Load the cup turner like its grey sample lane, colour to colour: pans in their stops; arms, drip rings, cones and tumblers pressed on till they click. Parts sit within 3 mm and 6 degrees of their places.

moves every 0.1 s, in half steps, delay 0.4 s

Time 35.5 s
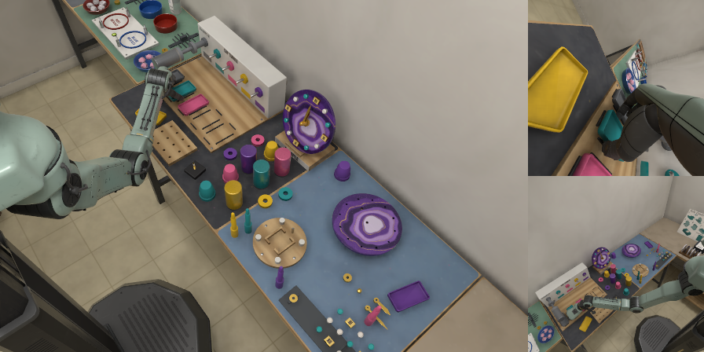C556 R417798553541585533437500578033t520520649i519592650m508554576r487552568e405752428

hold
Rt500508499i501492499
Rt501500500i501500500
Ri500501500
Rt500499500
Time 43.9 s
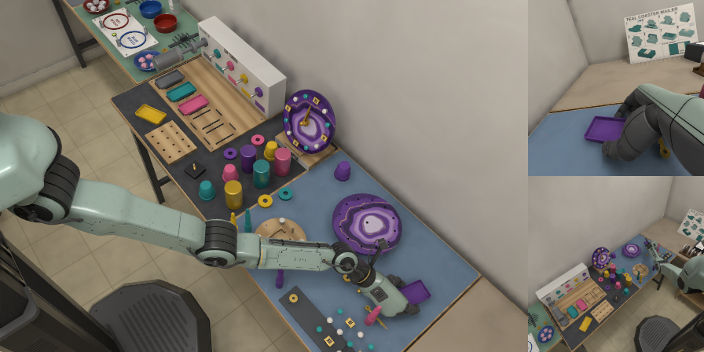C556 R609800351566571526536500407033t520520649i520592650m508552584r487549574e474741363

R453458590491494506500
R444464598492494507500m500501498r500501497
R439468599494494505500
R437472595494496505500
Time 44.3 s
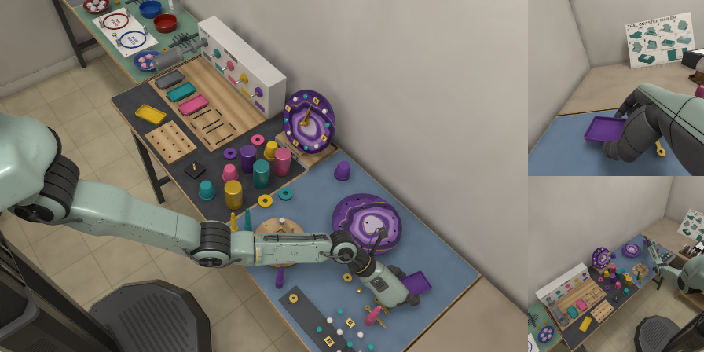C556 R606790358564573524537498407033t520520648i520592650m508552579r487550571e468748367

R435474594495496506500
R432474594496496505500
R428474593496498502500
R425478591498498503500
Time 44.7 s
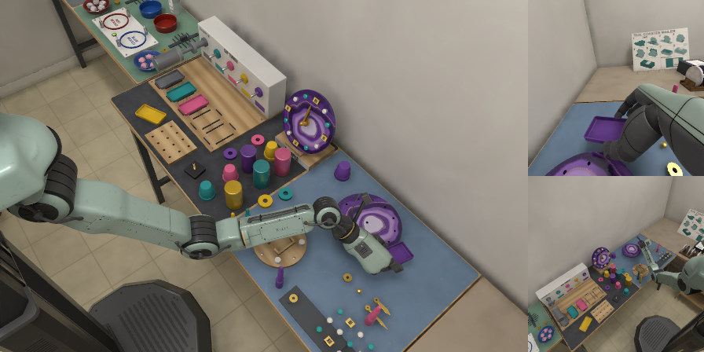C556 R593782379560576523541495409033t520520648i520592650m508553577r487551568e458755376

R424478588498498503500
R424478588498498503500
R421482586500498503500
R419482585
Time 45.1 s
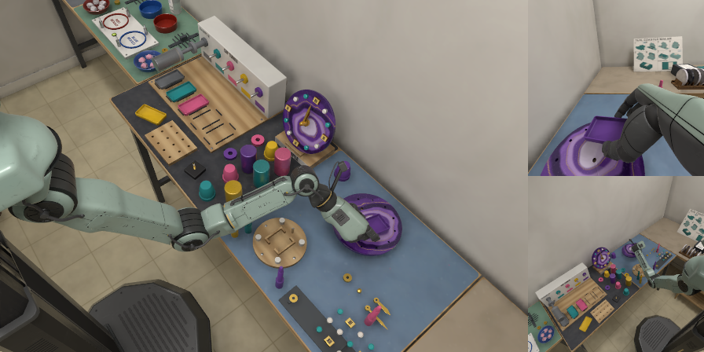C556 R577776400558579521542493410033t520520648i520592650m508553577r487551568e450759384

R419484585502498501500
R418486583502496501500
R417488585
R415488584503498500500
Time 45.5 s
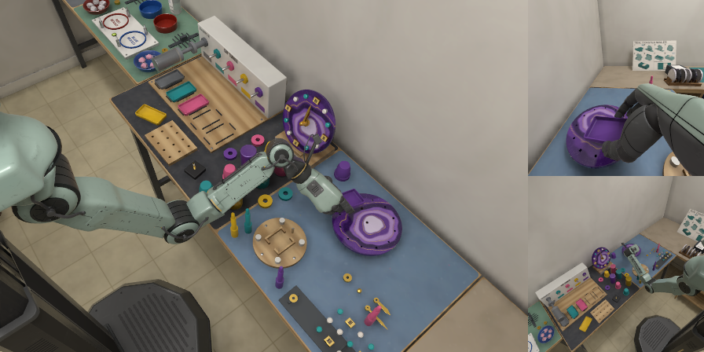C556 R560772419557580521544493410033t520520648i520592650m508553577r487551568e441762391

R415492581504498501500
R415494581504498501500
R415496581503496500500
R412498581504496498500
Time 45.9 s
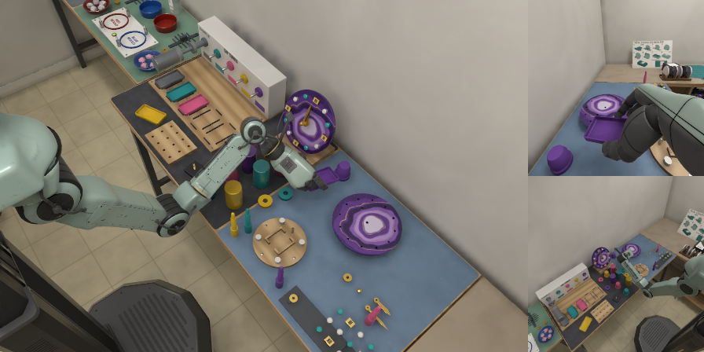C556 R541768437556579523545494411033t520520648i520592650m508553577r487551568e433763398

R413502580504496498500
R411504579506494499500
R411508579506494499500
R411512576504494498500
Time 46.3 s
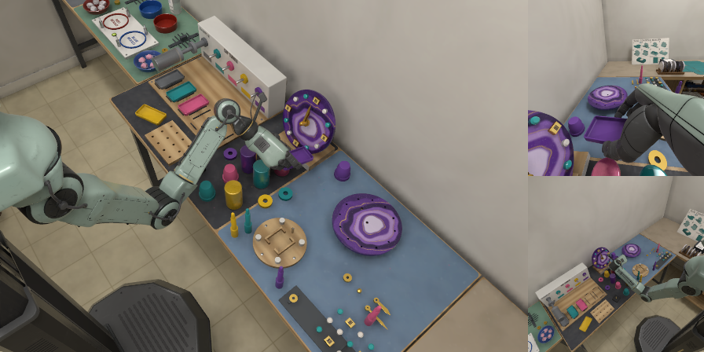C556 R522767455556578527547496412033t520520648i520592650m508553577r487551568e425764404

R411514576504494498500
R409518575505492496500
R412526571505492496500
R411532569504490498500
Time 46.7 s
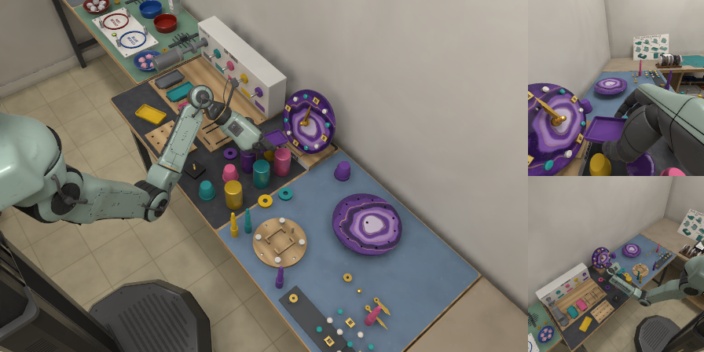C556 R503768472557576531550499413033t520520648i520592650m508553577r487551568e417763409

R414540565504490498500
R417550561505490496500
R430560550504492498500
R448568533501492498500
